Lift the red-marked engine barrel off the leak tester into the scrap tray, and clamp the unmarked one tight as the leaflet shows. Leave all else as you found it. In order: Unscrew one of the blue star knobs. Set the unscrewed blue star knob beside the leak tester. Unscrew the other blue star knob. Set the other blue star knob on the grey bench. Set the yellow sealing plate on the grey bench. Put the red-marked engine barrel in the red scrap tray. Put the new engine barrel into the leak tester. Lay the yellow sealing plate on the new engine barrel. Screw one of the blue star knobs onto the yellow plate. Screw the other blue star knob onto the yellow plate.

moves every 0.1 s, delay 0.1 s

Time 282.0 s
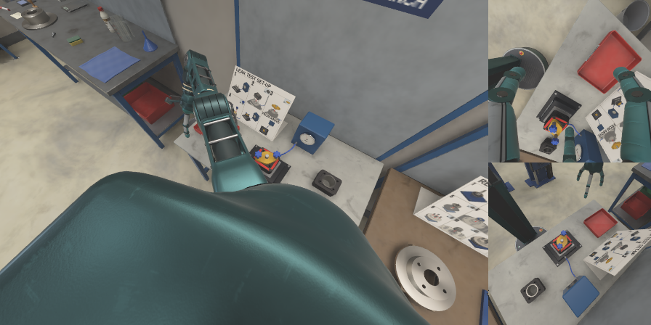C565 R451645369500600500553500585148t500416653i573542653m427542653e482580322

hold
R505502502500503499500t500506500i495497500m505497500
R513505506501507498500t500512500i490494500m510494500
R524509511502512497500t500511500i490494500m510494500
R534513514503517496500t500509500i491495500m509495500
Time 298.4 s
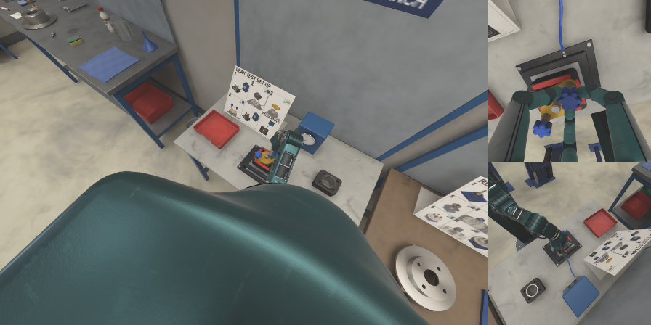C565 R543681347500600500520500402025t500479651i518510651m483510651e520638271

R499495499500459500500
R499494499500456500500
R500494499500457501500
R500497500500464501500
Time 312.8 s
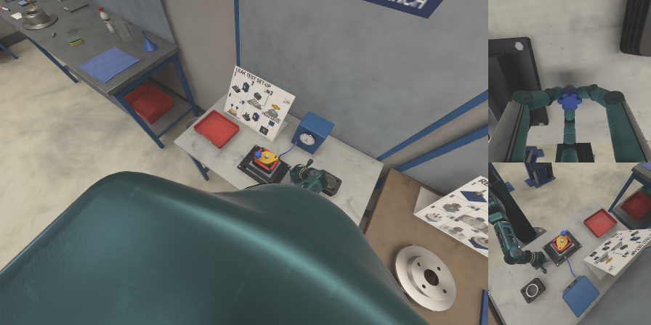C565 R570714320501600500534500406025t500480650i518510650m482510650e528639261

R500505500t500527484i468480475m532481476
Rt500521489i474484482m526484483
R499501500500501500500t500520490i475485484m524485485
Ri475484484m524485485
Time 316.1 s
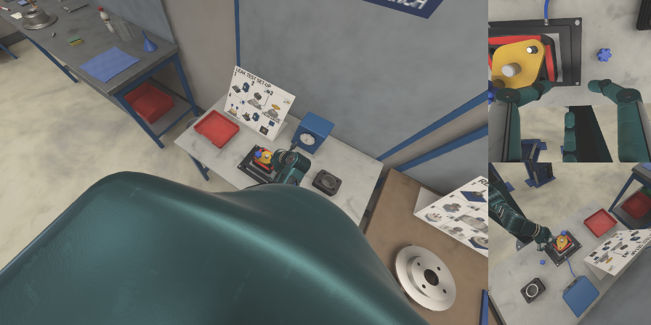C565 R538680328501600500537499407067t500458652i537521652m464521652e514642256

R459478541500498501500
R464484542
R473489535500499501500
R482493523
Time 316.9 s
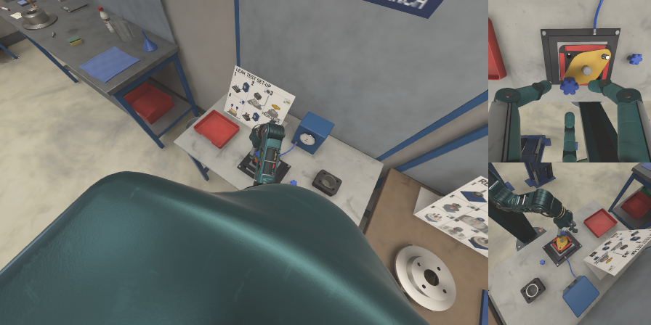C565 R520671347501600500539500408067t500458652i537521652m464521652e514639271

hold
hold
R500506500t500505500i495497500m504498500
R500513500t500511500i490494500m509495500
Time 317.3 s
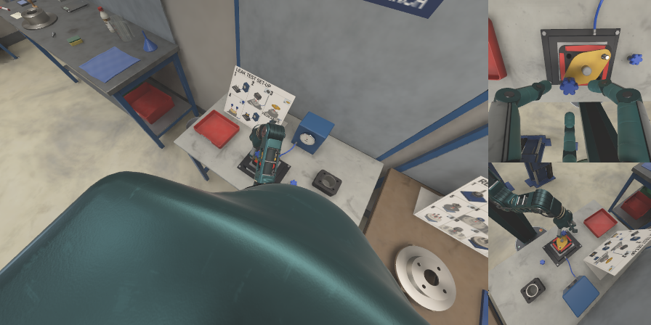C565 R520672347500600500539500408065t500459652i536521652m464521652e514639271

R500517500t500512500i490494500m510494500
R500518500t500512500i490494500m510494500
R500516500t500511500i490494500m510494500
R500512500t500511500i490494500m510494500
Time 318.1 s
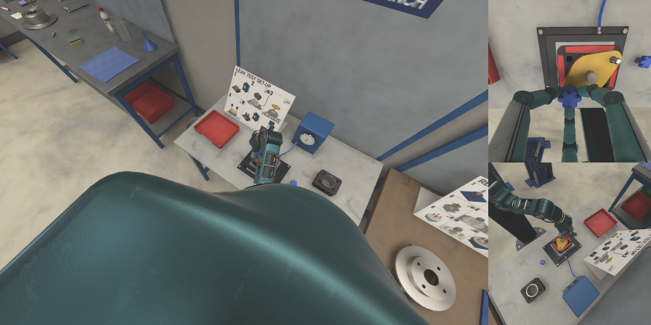C565 R520681347500600500539500408028t500477652i519511653m481511652e513640269

Rt500535478i460477466m538478468
Ri461478467
Rt500533480i462478468m537479470
R501500499500498500500t500532480
R501500499500488500500
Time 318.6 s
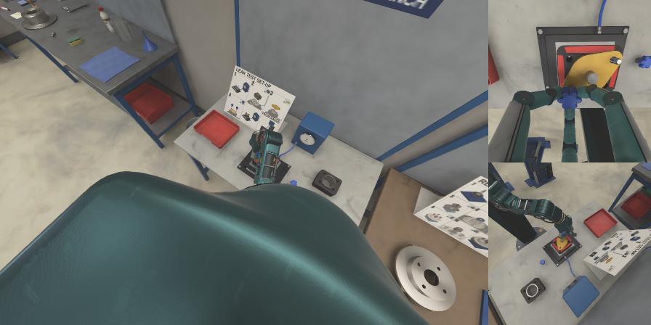C565 R520682347500600500539500408024t500479651i518510652m482510651e513640268

R500500499500476500500
R501500499500467500500
R501500499499461500500
R501500499499458500500
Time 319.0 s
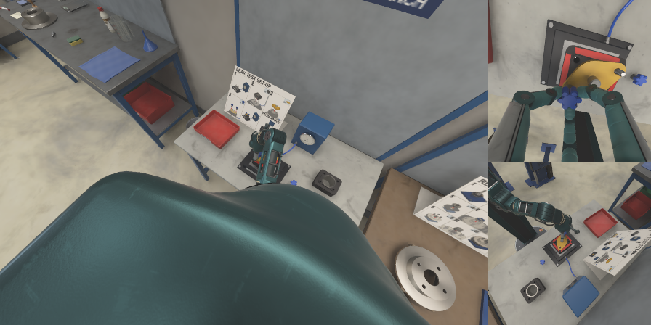C565 R520682347500600501571500430024t500479651i518510652m482510651e516638273

R501500499500459501500
R500500499500465501500
R500500499499473500500
R500500499499485500500
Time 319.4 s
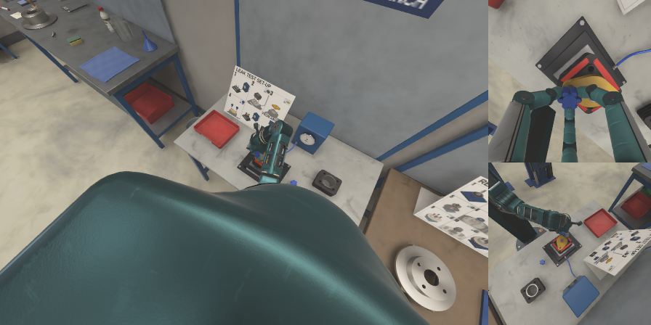C565 R520682347500600501598500479024t500480651i518510652m482510651e519634281

hold
hold
R501499499t500525486i470482478m529483479
R502499499t500509497i489493495m511493495
Rt500499500i500500501m500500501
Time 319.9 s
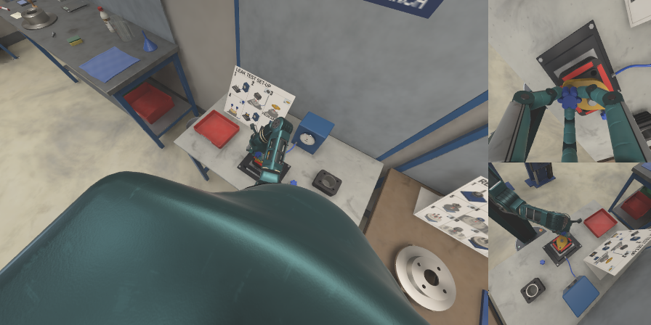C565 R520681347500600500599500487025t500479652i518510652m482510651e520633282

Rt500499500i501500500m499500500
Rt500499499i501501499m499501499
Rt500499499i501501499m498501499
Rt500495500i505503500m495503500
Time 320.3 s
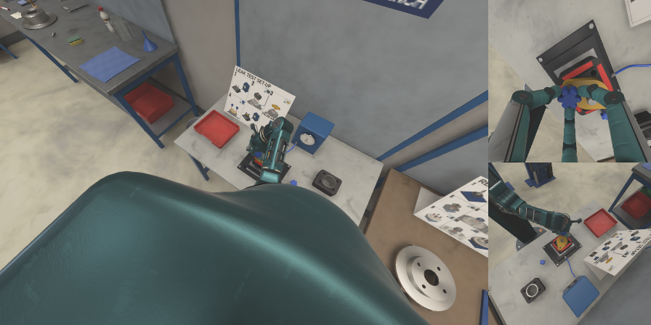C565 R520681347500600500599500487030t500476652i521512652m480511652e520633282

R502499499t500492500i507504500m493504501
R506499499t500492500
R508500496t500497500i503502500
R506500485
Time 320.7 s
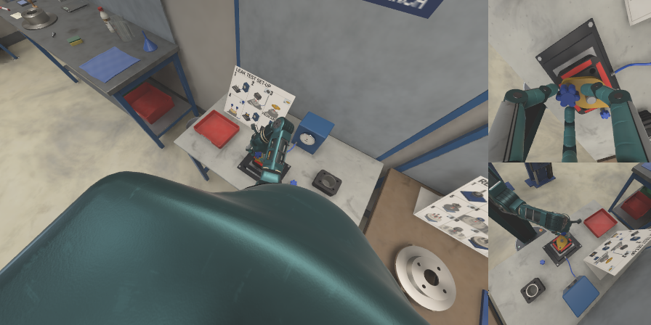C565 R522681347500600500599500487046t500467652i527515652m474515652e520634282

R500500480t500503500
R490500495t500504500
R482499512500499500500
R476500518
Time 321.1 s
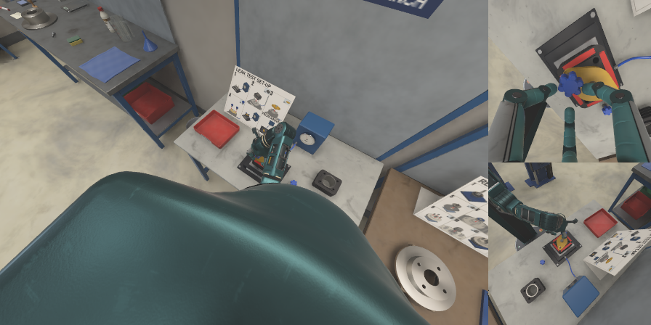C565 R520681343500600500599500487046t500469652i528516652m473515652e518635280

R479501517t500499500
R499500512t500499500i496498500
R519499509
R528499511
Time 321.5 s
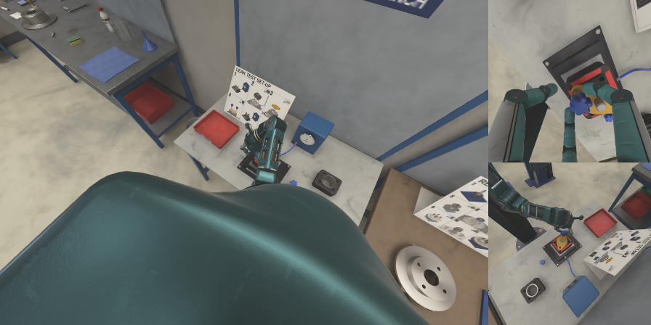C565 R517681349500600499599500488046t500469652i527516653m473516652e520632284

R525499510
R511499495
R498500479
R495501469500499499500
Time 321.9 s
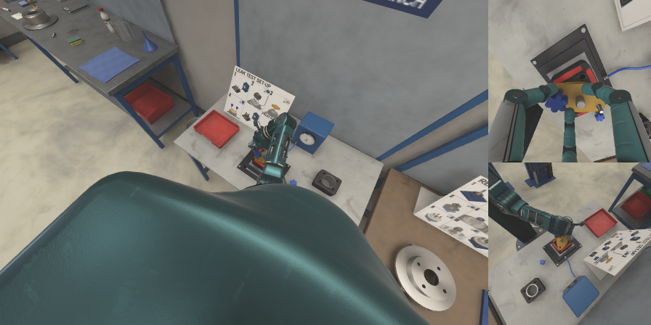C565 R523681349499600500599501488047t500467653i527515653m473516653e520633283

R496501472
R490500492t500504499
R483499512
R477500519t500501500i500500499
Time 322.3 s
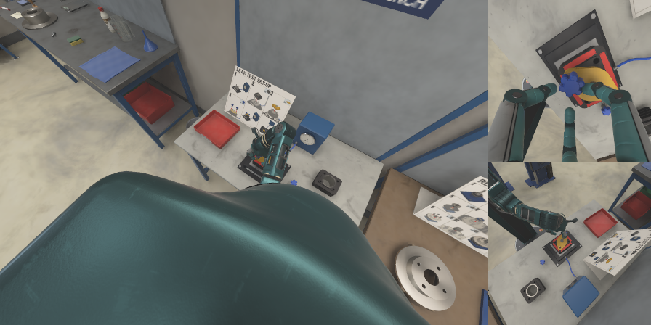C565 R520681344501600501599500488047t500469652i528516653m473516653e518635281

R478501517
R497500512t500499500i497498499
R518499508
R528499510
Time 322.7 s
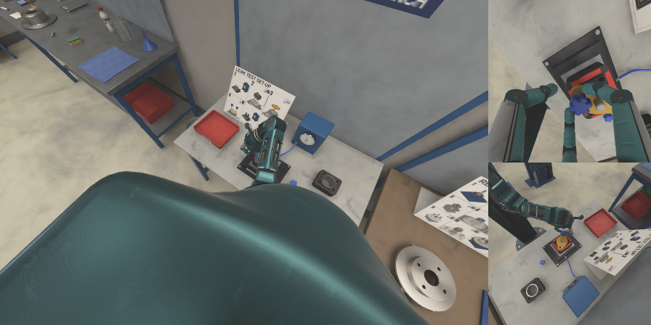C565 R517681349500600500599499488047t500469652i527516652m472516653e520632284

R526499510
R512500496500499500500
R498501479
R495501469t500501500
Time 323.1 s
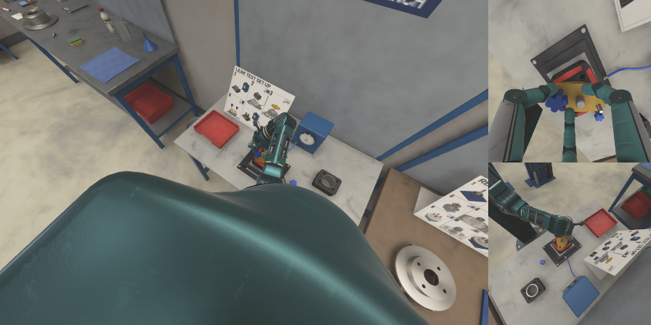C565 R523681349500600500599500489047t500467653i527515652m473516653e520633283

R496500471t500503500
R491499492t500504500
R484500512t500502500
R477501519t500500499
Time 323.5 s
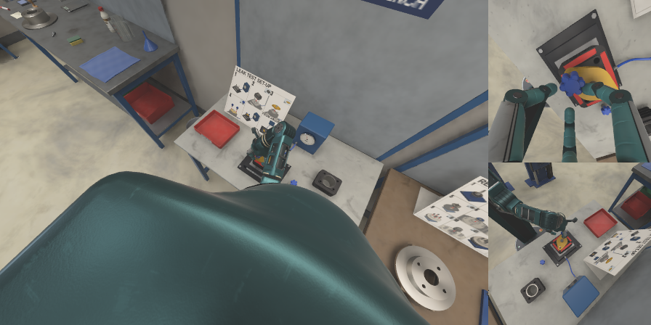C565 R520681344501600500599499489047t500469653i528516653m473516653e518635281

R477501517t500499500
R497500512
R518499508
R528499511501499501500
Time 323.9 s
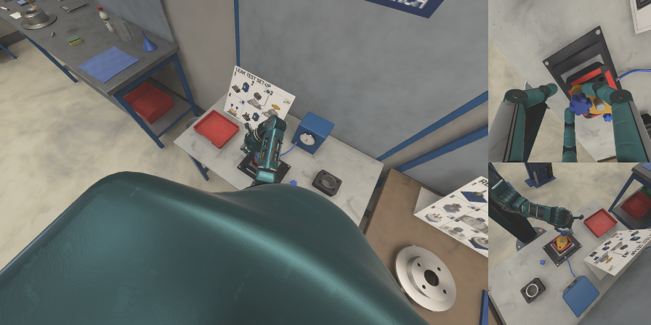C565 R517681348501600499599499489047t500468653i527516653m472516653e520632284

R526499510
R512500496
R498501479
R495500469
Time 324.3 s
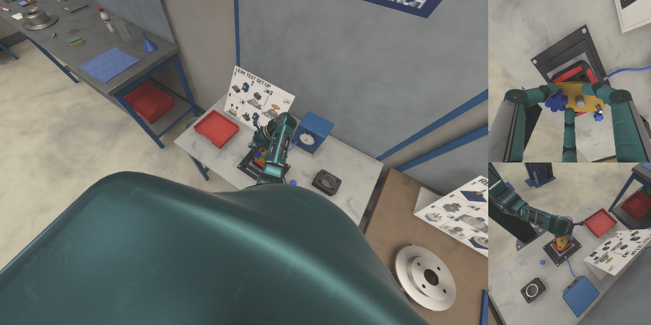C565 R523681351499600501599501490047t500468653i527516653m472516653e520631286

R496500471t500503499
R491500492t500504499
R483500512
R477501519499499500500t500501500
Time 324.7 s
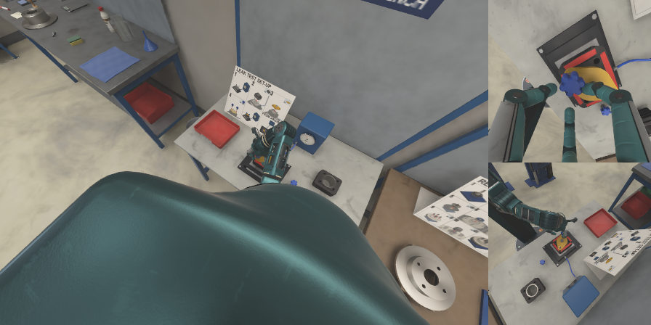C565 R520681344500600501599500490047t500469652i528516653m473516653e519635281

R478501517t500499500
R497500512t500499500
R518499508
R528498510
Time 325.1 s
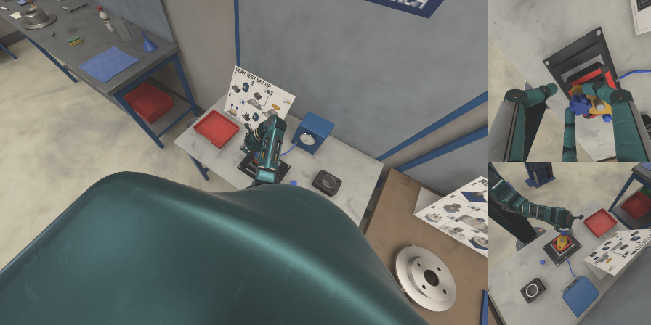C565 R517681348500600499600500491047t500469652i527516653m472516653e520632284

R526499510
R512500497
R498501480
R496501469t500502500
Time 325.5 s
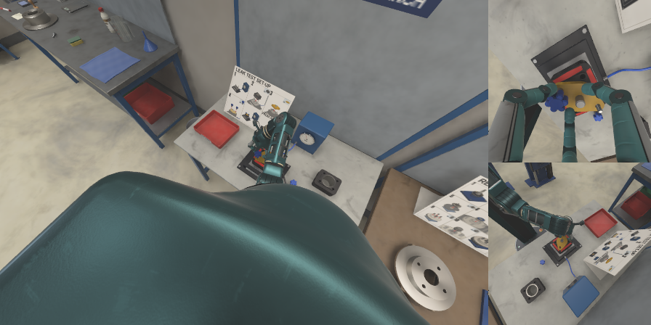C565 R523680349499600501600501491048t500466653i527516653m473516653e520632283

R497500471
R491500491500499500500t500504499
R483500511
R476501518t500500499
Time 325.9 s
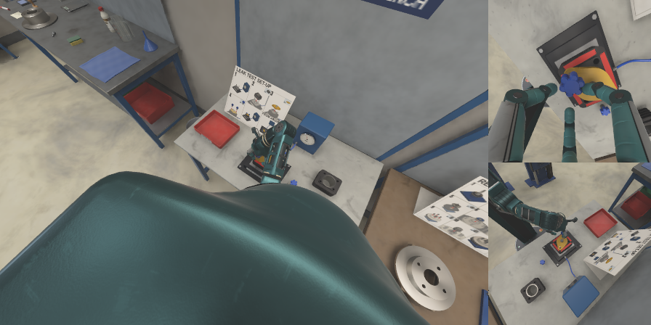C565 R520680344500600501600500491047t500469652i528516653m473516653e519635281

R478501517t500499500
R497500512
R518499508
R528498511
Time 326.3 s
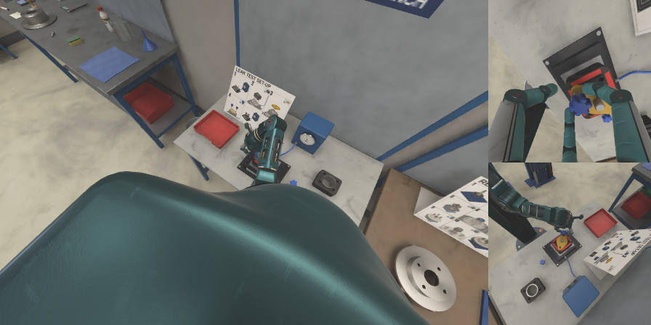C565 R517681348500600499600500491047t500469652i527516653m472516653e520632284

R526499511
R512500496500499500500
R499501479
R495501469t500501500
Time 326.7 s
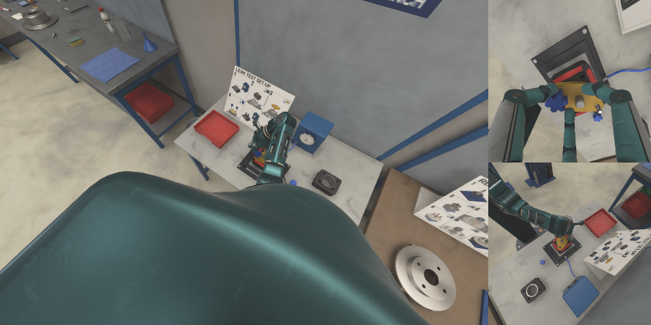C565 R523680351499600500600501492047t500468652i527516653m472516653e521631286

R496500471
R491499491t500504500
R484500511
R477501518t500501500
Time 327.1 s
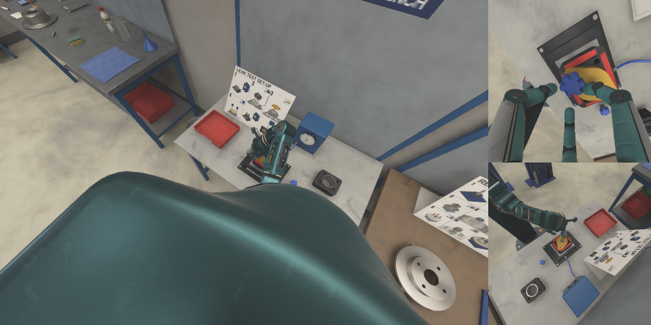C565 R521680343500600500600500492046t500469653i527516653m473516653e520635280

R477501517t500499500
R496500512500499500500
R515499505501505500500
R518499497501523500500
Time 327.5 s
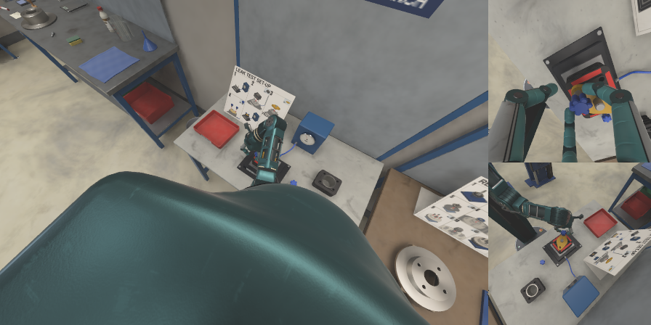C565 R515681348500600499600500492046t500469653i527516653m473516653e518633283

R512500493500533500500
R505501495500521501500
R499501499501507500500
hold
